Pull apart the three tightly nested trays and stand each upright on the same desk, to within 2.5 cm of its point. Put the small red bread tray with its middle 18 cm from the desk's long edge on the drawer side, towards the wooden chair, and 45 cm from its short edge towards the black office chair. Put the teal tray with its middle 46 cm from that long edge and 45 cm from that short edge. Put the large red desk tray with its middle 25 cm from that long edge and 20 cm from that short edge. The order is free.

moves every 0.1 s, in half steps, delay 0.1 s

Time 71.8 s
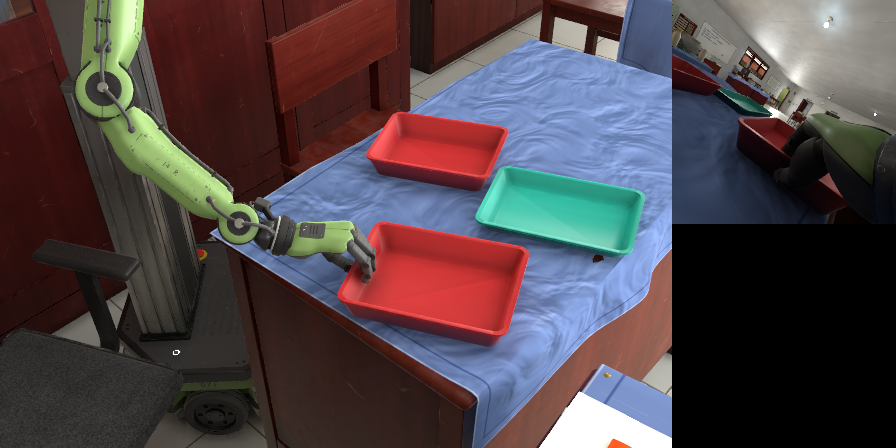C539 R499712484553585501584447490003t515536625i521556626m504552625r487551622e403638510

Rt505540479i499480489m500492494
Rt506540477i499476488m500489494
R499498502499498497500t505536479i499475487
R494492503500494496500m502488494
R488488505499490493500i499474486
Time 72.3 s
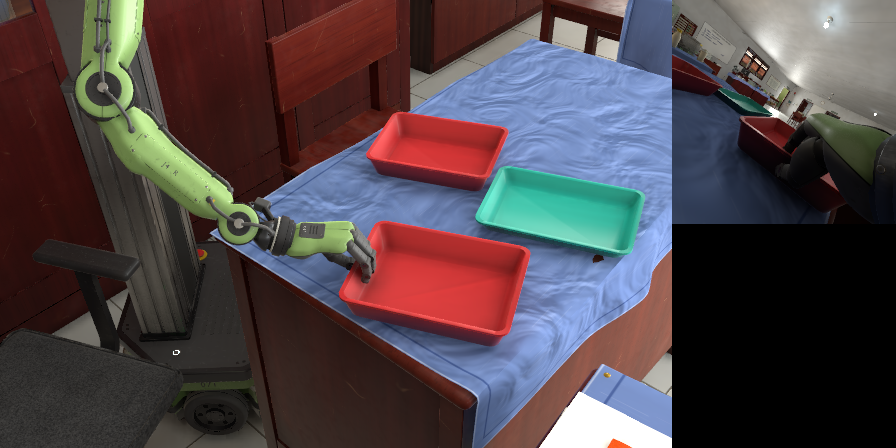C539 R499712485554584501584447490000t516542623i520556625m501552624r487551622e403638510

R484482510498486490500t504535479
R476480515498482490500
R467480519500480491500t503535479m501487492r501494497
R455482526501478494500
R446486535499476497500
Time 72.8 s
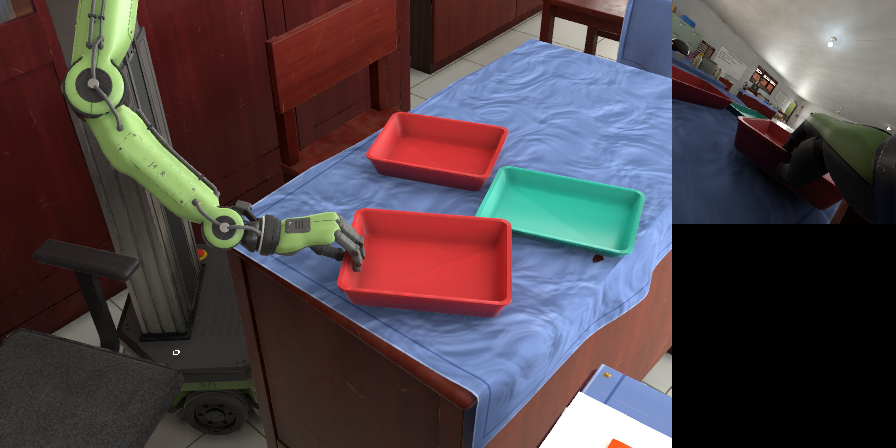C539 R493707488559580508581441502000t516542623i521556625m504553625r487551622e400635507

R445490546500478500500
R451496556500482500500
R460504563499486502500
R469508567499492502500
R477508562501496503500
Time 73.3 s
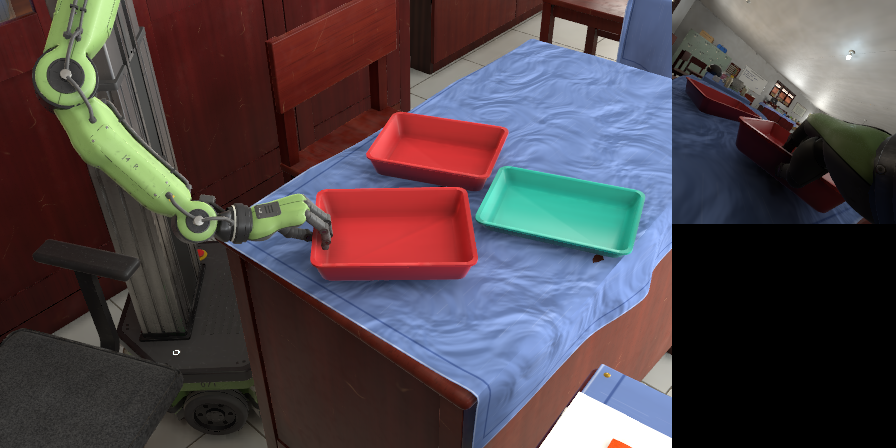C539 R480706501556581518579441516000t516542623i521556625m503552624r487550621e390629506

R482506547
R491502527500498500500t502535480r501496498
R494500511
hold
hold
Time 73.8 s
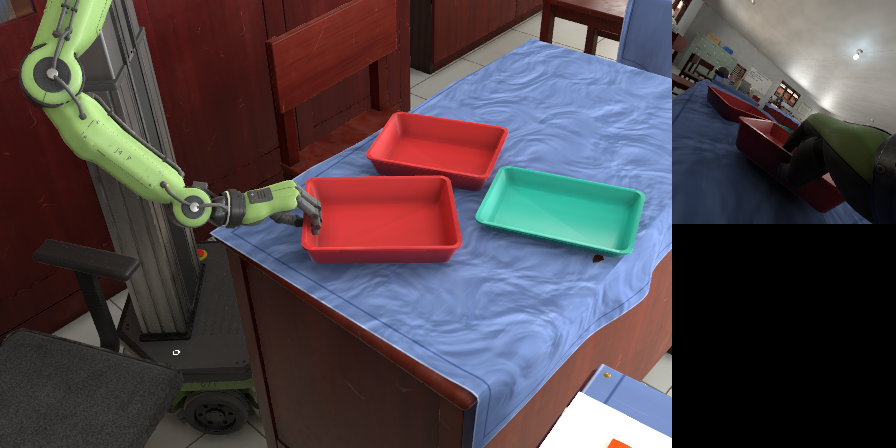C539 R475708512554582520580443518000t516542623i521556625m503552624r487550621e384629509

hold
R503506508499504497500
R502514517498506499500t501535480i498473486m502487492
R500518518498508499500
R498518512501506498500
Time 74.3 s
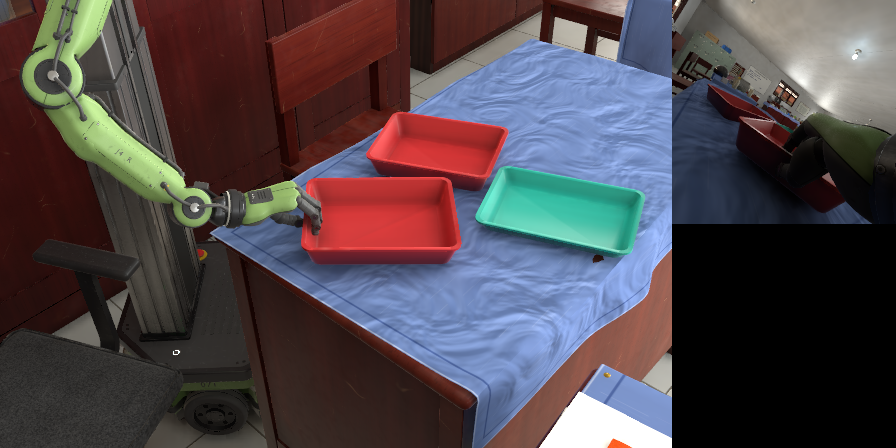C539 R476709513554582518580443517000t516542623i521556625m503552624r487550621e384631510

R498516508501506498500
R499512506500504500500t500527486i499479490m502490494r501497498
Rt500510496i500493497m501496498r500499499
Rt500499500i500501500m500501500r500501500
Rt500498500i501502500m500502500r500502500
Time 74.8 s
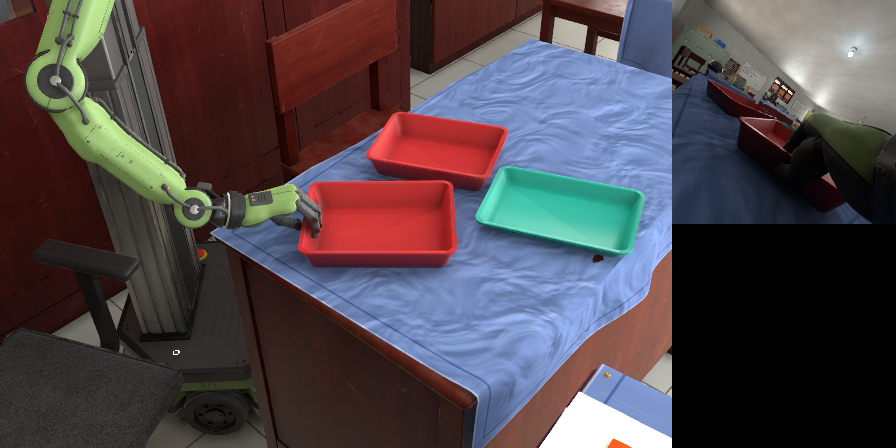C539 R475712515555582516581443513000t516542623i520556625m502552624r488550621e383634514

R500500500t500497500i500503500m500503500r500504500
Rt500496500i500504500m500504500r500504500
Rt499490500i500508499m500509500r500509500
Rt499491501i500505500m501508501r500510500
Ri500502500r500509500
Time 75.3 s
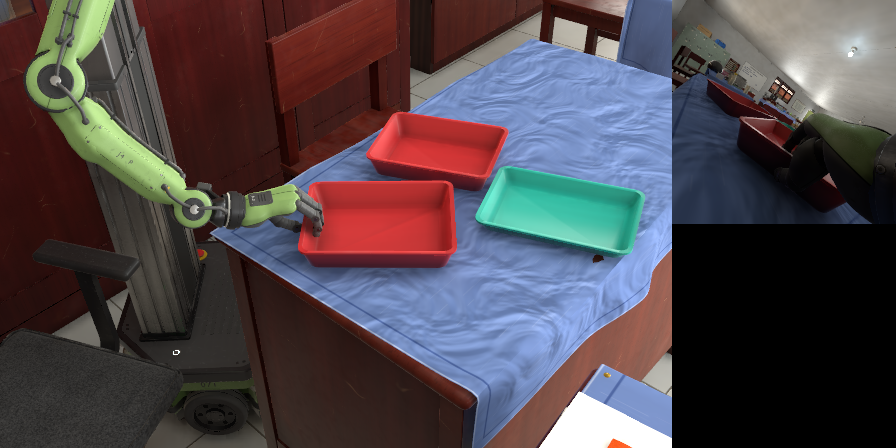C539 R475712515555582516581443513009t516536623i521562625m502558625r487555621e383634514

R500496500
R496482498503494499500m501501500
R492466498504486497500r500501500
R489456499506482497500
R488454498506480497500
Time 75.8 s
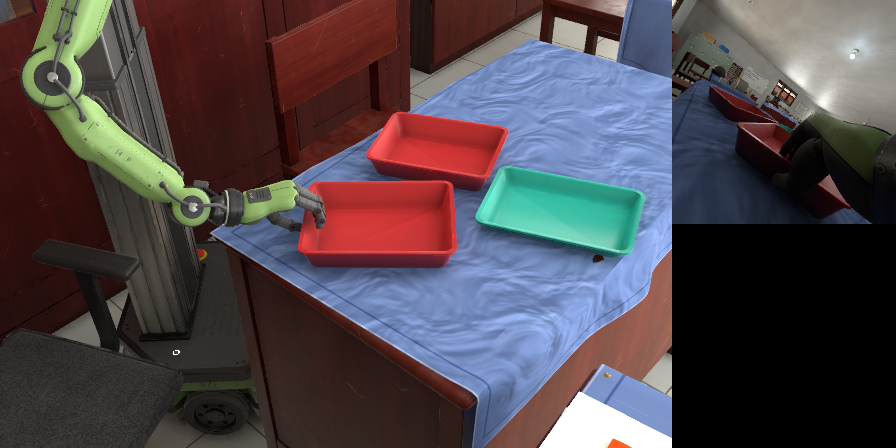C539 R474709515555581520580442517020t515529624i521564625m504564625r487564621e383631511

R483456498506478497500
R479458496505476498500t500496500i500504500m500505500r500505500
R471458491503474499500t500487500i500513500m500513500r500512500
R462460487503472499500t500481500i500519500m500518500r500519500
R460464486503472499500t500484500m500515500r500514500
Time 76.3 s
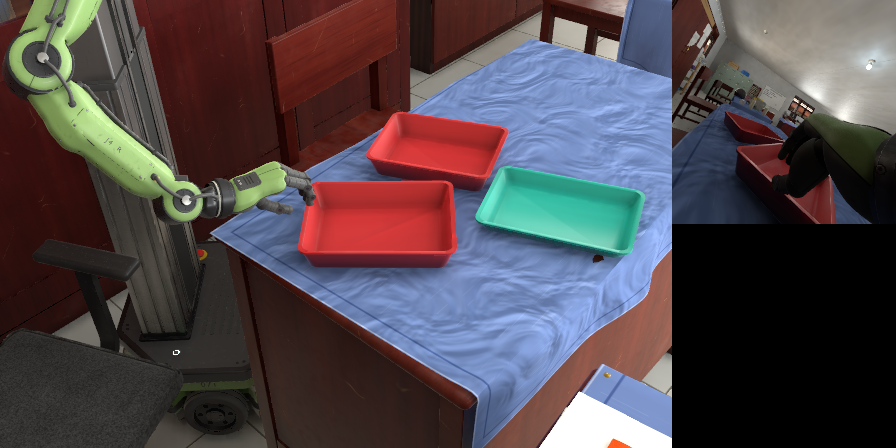C539 R469697515551579535573439531028t515525624i521568625m504569625r487569621e384619500

R465468489500474500500m500509500r500509500
R475476492500482500500
R485486494500490500500
R492492498500494500500
hold
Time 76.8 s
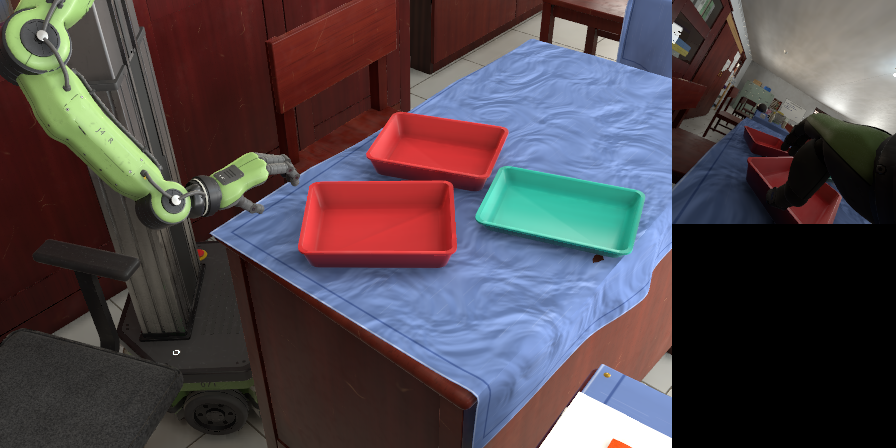C539 R461690512543578545566439544059t515510624i521584625m504584625r487584621e388610493

hold
hold
hold
hold
hold
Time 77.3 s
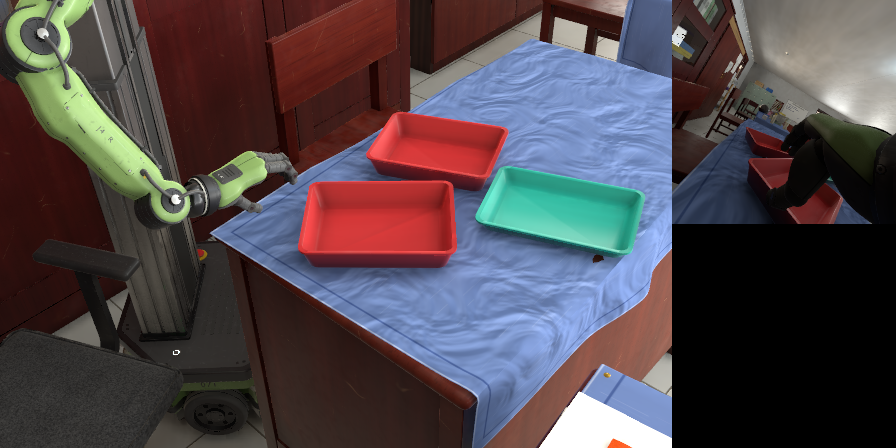C539 R460689512542578546565439545059t515509624i521584625m504584625r487584621e388609493

hold
hold
hold
hold
hold
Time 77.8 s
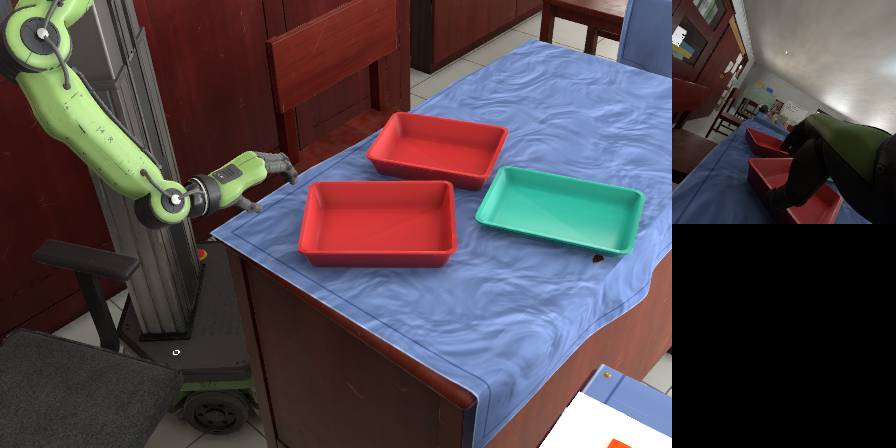C539 R460689512542578546565439545059t515509624i521584625m504584625r487584621e388609493

done
